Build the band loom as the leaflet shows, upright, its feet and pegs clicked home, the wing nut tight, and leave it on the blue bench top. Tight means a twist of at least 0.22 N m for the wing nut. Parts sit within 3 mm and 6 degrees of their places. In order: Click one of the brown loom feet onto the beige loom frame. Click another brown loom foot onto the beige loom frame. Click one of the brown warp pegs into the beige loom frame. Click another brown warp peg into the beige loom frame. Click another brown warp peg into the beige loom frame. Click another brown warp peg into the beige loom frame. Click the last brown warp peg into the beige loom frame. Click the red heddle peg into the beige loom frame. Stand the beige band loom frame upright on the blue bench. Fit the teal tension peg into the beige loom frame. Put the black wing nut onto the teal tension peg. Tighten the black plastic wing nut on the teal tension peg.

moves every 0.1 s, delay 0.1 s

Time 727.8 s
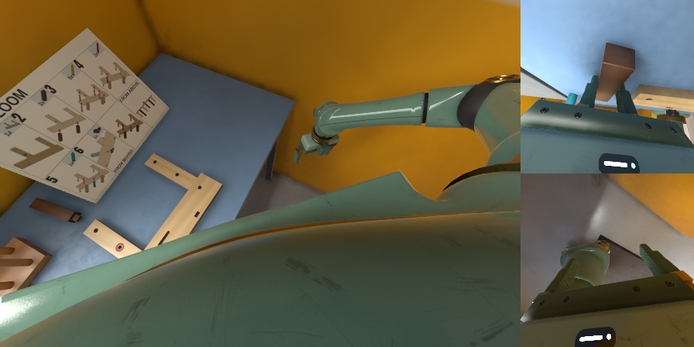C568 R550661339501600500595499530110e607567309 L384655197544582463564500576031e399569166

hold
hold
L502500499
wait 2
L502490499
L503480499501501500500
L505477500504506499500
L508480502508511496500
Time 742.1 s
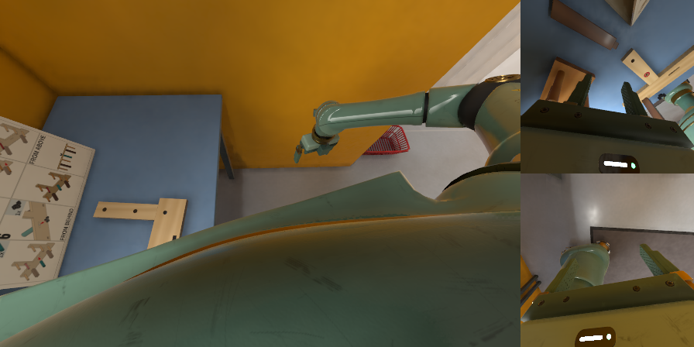C568 R550661339501600500595499530110e607567309 L351624206529596502579475557054e399563163

L477518503492457498500e472500529
L480520506493457498500e472501531
L484520508493460498500e474502532
L487520509493465497500e476504535
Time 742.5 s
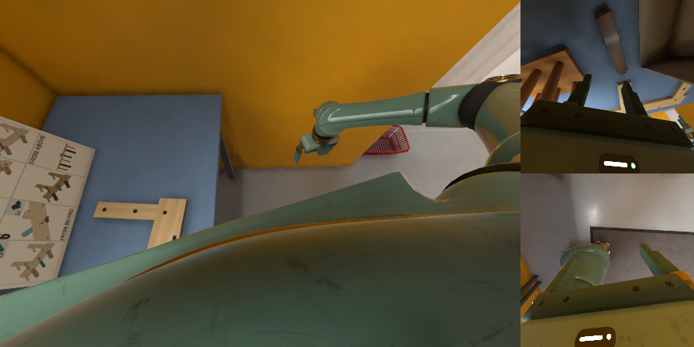C568 R550661339501600500595499530110e607567309 L342631208530595509535481591054e394563168

L492519510495470497500
L495517510496475498500
L498516508497481499500
L501516505498486499500
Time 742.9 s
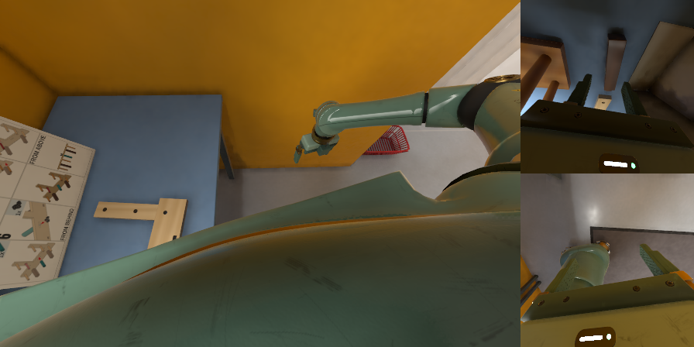C568 R550661339501600500595499530110e607567309 L336639212530594514494488599054e389564176

L503514502499492500500
L505511501
L506506500
L507502499
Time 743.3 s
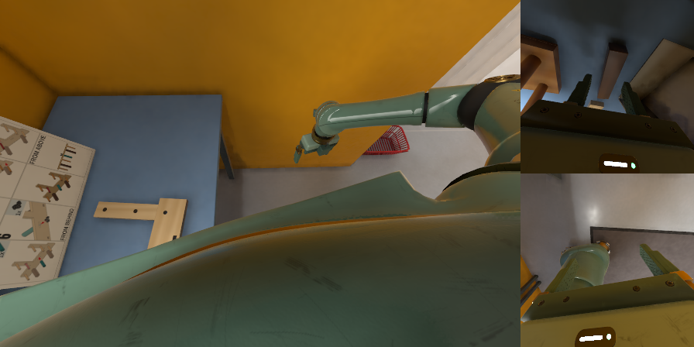C568 R550661339501600500595499530110e607567309 L335645213530594515484490598054e387566180

hold
L506500499
hold
hold
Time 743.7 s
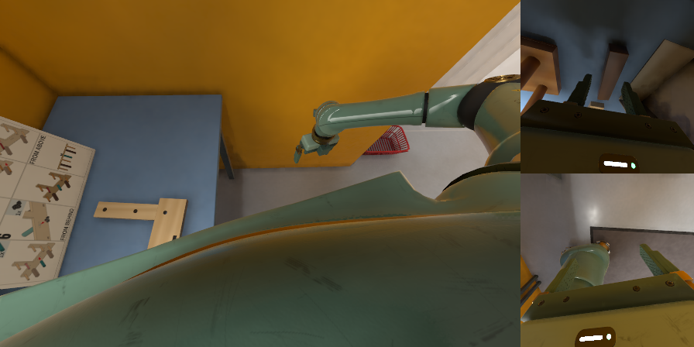C568 R550661339501600500595499530110e607567309 L335646213529594515484489598054e387567180

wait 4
L506499500
hold
hold
hold
L510505502
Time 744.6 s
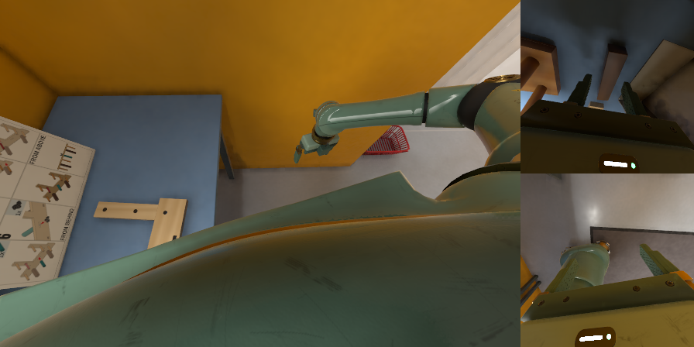C568 R550661339501600500595499530110e607567309 L335646213529594515484489598054e387567180

L513511505
L513516506
L512518504499500501500
L511515502
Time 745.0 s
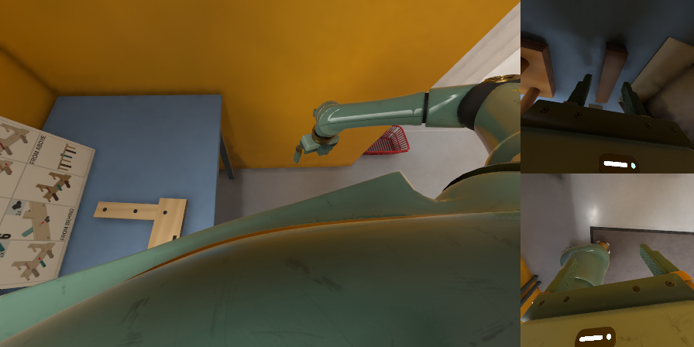C568 R550661339501600500595499530110e607567309 L338651216530594515484489598054e388570182

L509509500
L507504499
hold
hold
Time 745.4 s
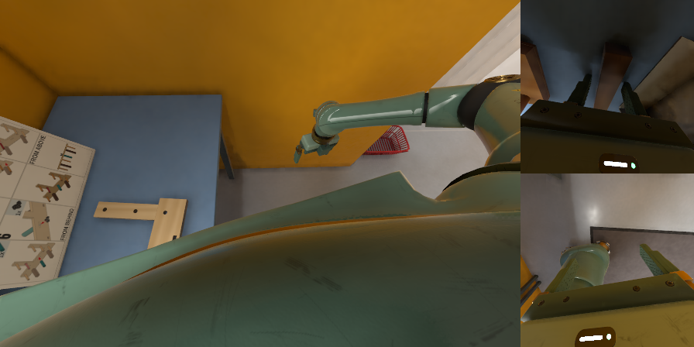C568 R550661339501600500595499530110e607567309 L339655216529595514484490598054e389572182

L505498499501500500493
hold
hold
hold
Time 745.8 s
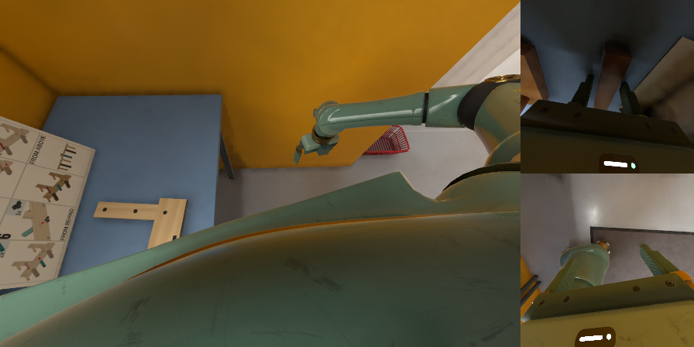C568 R550661339501600500595499530110e607567309 L339655216529594515484489598047e389572182

L505499499500500501460
L505499499500500501460
L505499499500500500490
L505499499500500500490
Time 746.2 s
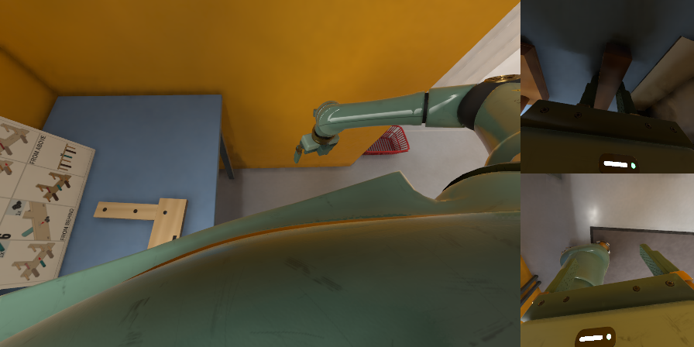C568 R550661339501600500595499530110e607567309 L339655217529595515484489598031e389572182

L505499498500500500490
hold
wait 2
L506498499
hold
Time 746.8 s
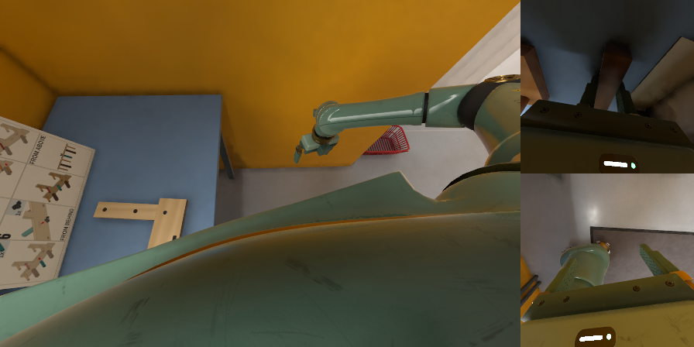C568 R550661339501600500595499530110e607567309 L339655216529595515485490598031e389572183

hold
hold
L505489499
L506478499
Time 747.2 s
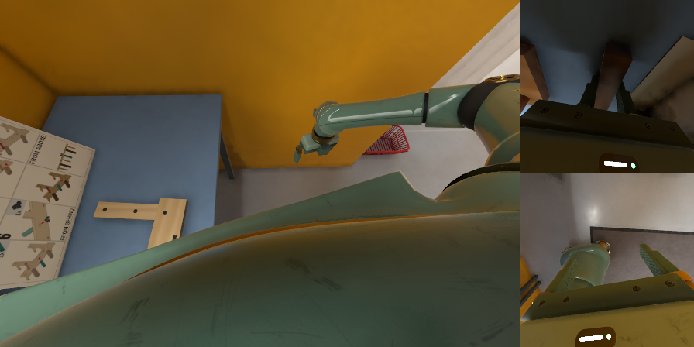C568 R550661339501600500595499530110e607567309 L339654217529594515485490598031e389571182

L508470497501502500500
R502501499 L512466496504506500500
L520461493507513500500
L530457492510520500500
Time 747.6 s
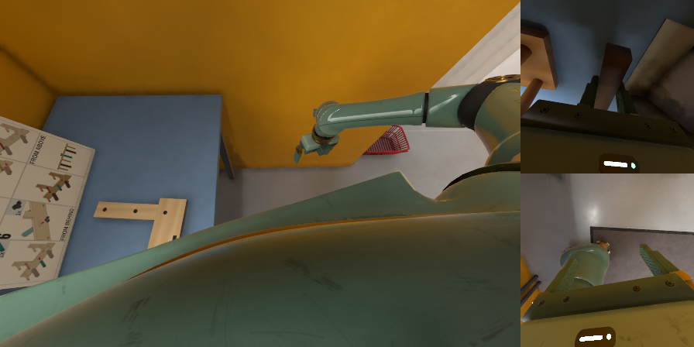C568 R550661339501600500595499530110e607567309 L342639215529594516494485599031e392564172

L540455497512525499500
L547455504512527499500e514502487
L552459512512527499500e514513494
L555463517512528498500e508509498
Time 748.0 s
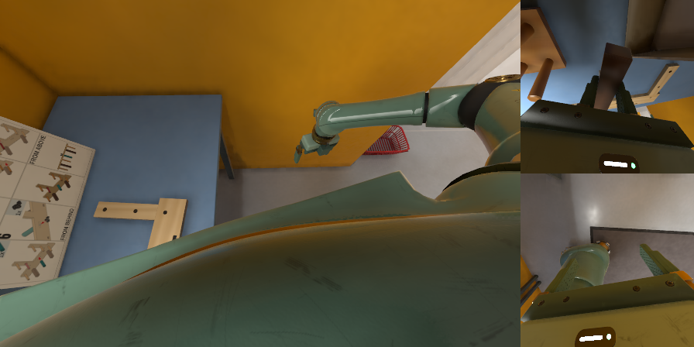C568 R550661339501600500595499530110e607567309 L359620215533592520530470591031e403564160

R501501500 L557466521511528498500e500500500
L558469524511528498500e495495501
L558472526511528497500e490496505
L558474527512528497500e487499509
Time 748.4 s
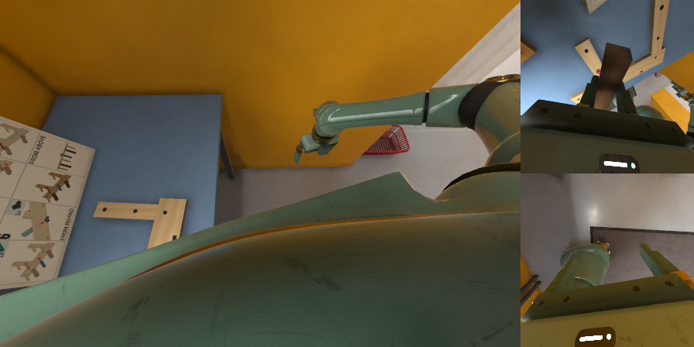C568 R550661339501600500595499530110e607567309 L381607225542589518562457566031e407563157

L558477529513529497500e483501513
L559481531514530497500e479505519
L559484532515531496500e476510525
L557487532516532496500
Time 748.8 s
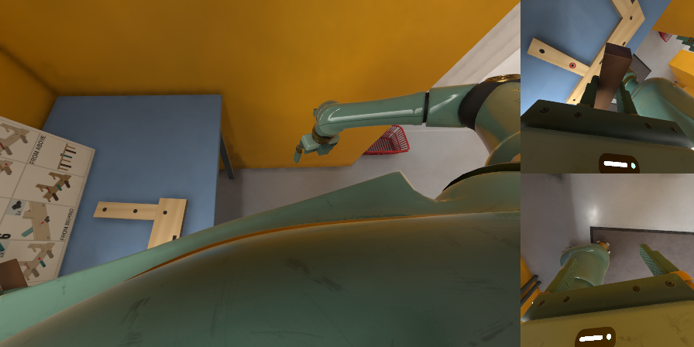C568 R550661339501600500595499530110e607567309 L405598238552584515580446526031e403565161

L555492532517533495500
L552496531518532495500
L547501529519531494500
L543505526520530493500
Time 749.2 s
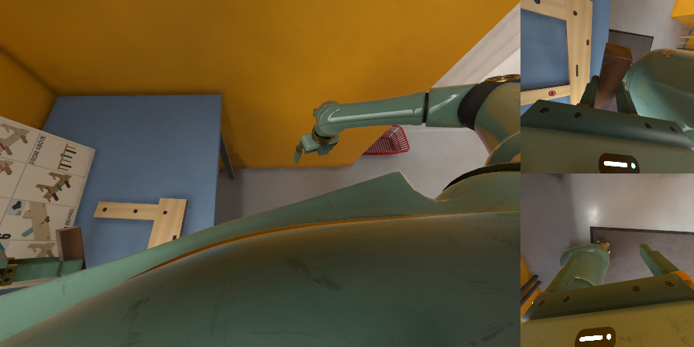C568 R550661339501600500595499530110e607567309 L424596249561579509579442480031e395569171

L537511524521529493500e497530537
L533515522522529493500e507536534
L529520520522528492500e516537530
L524524517523527492500e522534525
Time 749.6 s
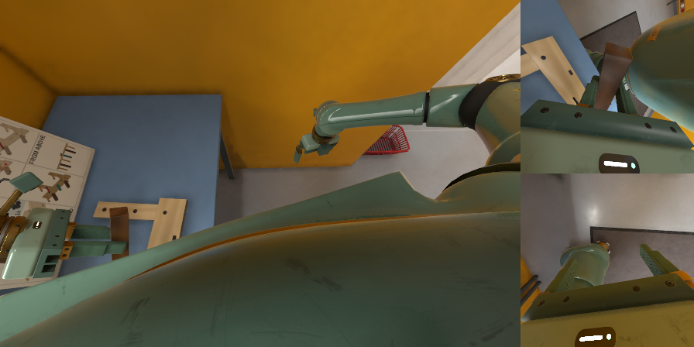C568 R550661339501600500595499530110e607567309 L438601259571570503554448433031e394581186

L518528513523525491500e526531519
L513529509521523492500e525526515
L509527506519519493500e520519512
L507524504516515494500e515513510
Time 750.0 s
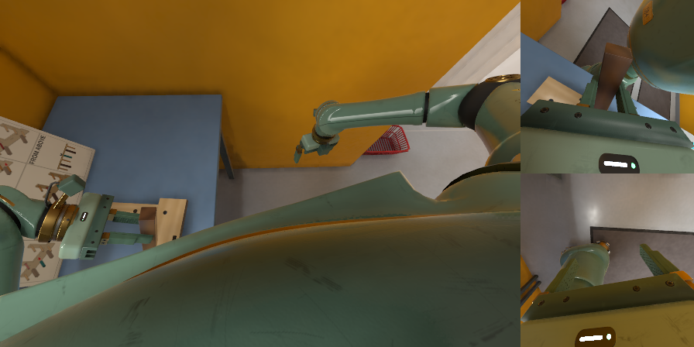C568 R550661339501600500595499530110e607567309 L444613265581559497516472405031e409598195

L505521502512511496500
L504518501509508497500
L503515501506506498500
L503514500504504499500
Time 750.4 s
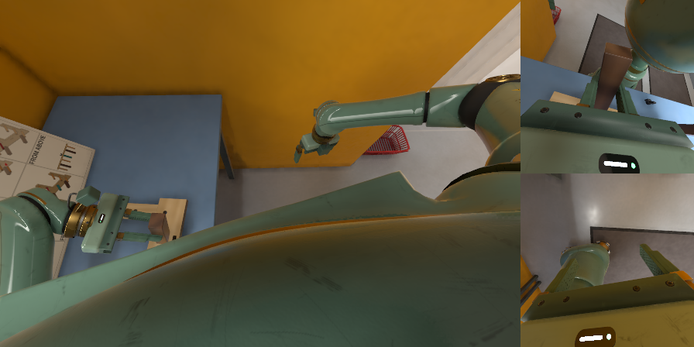C568 R550661339501600500595499530110e607567309 L445621266583555494502486401031e415602197

L503514500502502500500e494498505
L502514499501501500500e492497504
L501512499
L501509499
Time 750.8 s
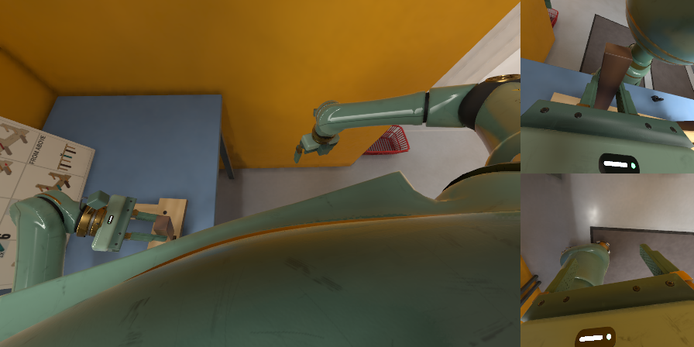C568 R550661339501600500595499530110e607567309 L446626266584554494500488401031e416602197

L502506499
hold
L502502499
hold
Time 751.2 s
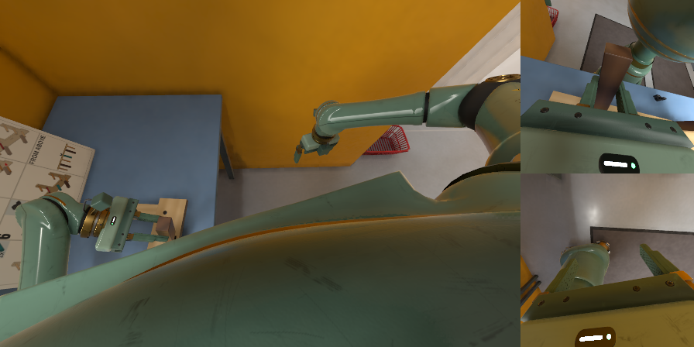C568 R550661339501600500595499530110e607567309 L446628266584555494500488401031e417603197

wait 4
L502501498
hold
hold
hold
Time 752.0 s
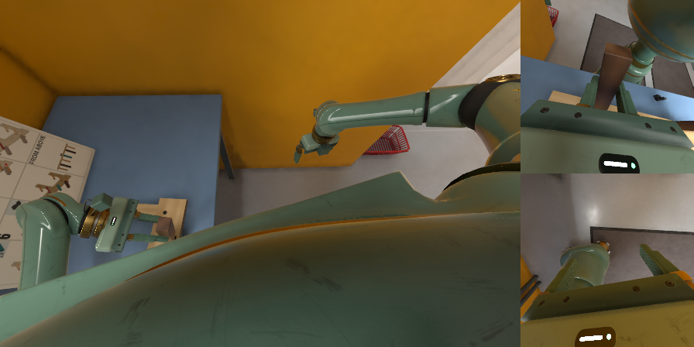C568 R550661339501600500595499530110e607567309 L446628266584555494500488401031e417603197

L504501497499501500500
L506502496
L505504496500501500500
L503506497
L502507499
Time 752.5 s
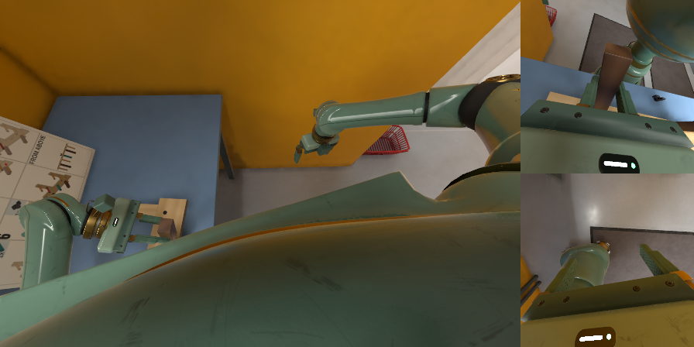C568 R550661339501600500595499530110e607567309 L447628265584554493499488401031e417603196

L502507499
L502505499
L503503500
L505501501
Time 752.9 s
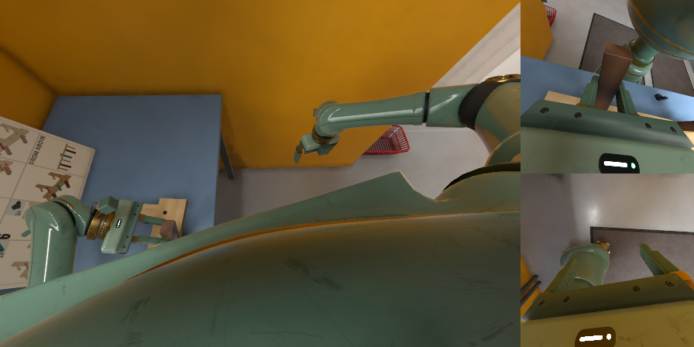C568 R550661339501600500595499530110e607567309 L447631265584554493499488401031e419603196

L506501501500500499500
L503501500501501496500
L499500498503501493500
L496499496504501490500
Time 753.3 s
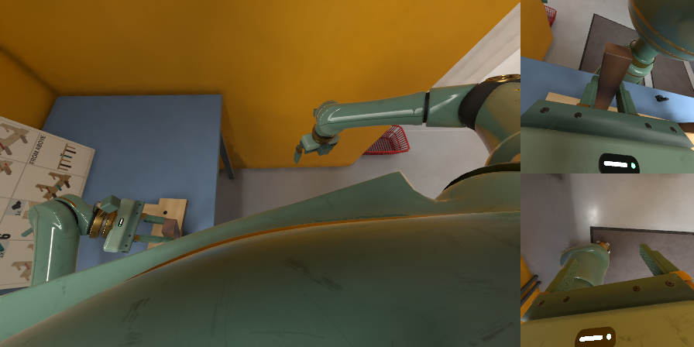C568 R550661339501600500595499530110e607567309 L447631265584553492498488401031e419604197

L494500495505501488500
L493500495505501488500e483493503
L493501495504500489500
L494502496503500492500
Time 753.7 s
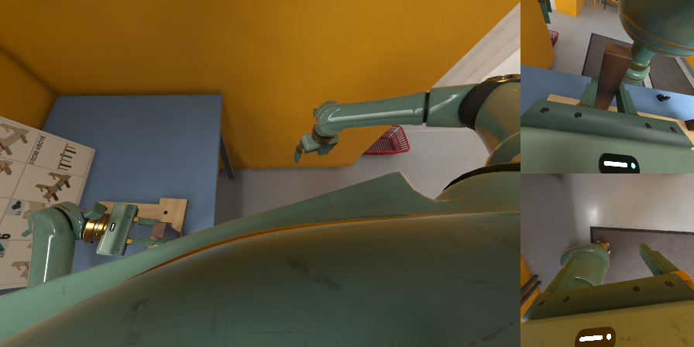C568 R550661339501600500595499530110e607567309 L444631264592539494496496400031e417603196

L496503496502500495500
hold
L500502498
hold
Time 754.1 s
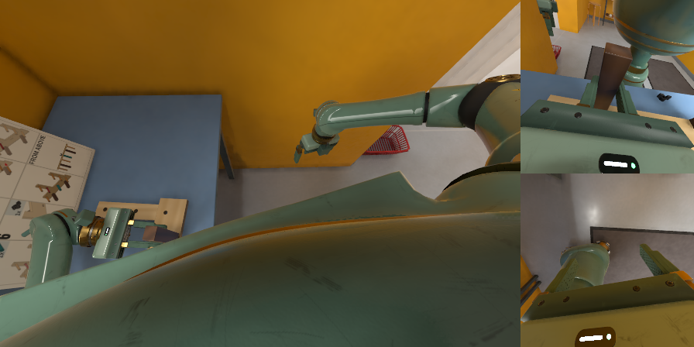C568 R550661339501600500595499530110e607567309 L442631263595530496496500400031e416602196

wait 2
L501504498
L500506498
L500507498
L501507498e487496508
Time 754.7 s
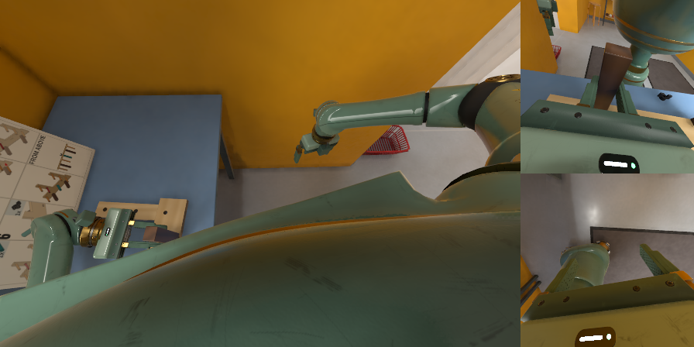C568 R550661339501600500595499530110e607567309 L441632263595530496496500400031e416602196

L501507498e486495507
L501508498e486495508
L502510498
R501501500 L501499499500500501500
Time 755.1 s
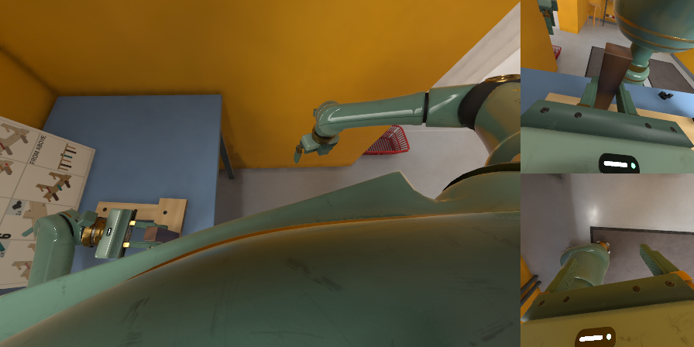C568 R550661339501600500595499530110e607567310 L441634263596529496496500400031e414601197

L502499499
hold
L503500499499501501500
hold
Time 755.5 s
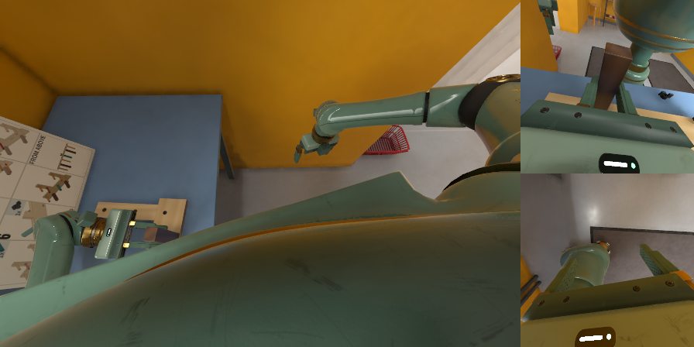C568 R550661339501600500595499530110e607567309 L441633263596529496496500400031e415601196

hold
L502499498499501502500
hold
hold
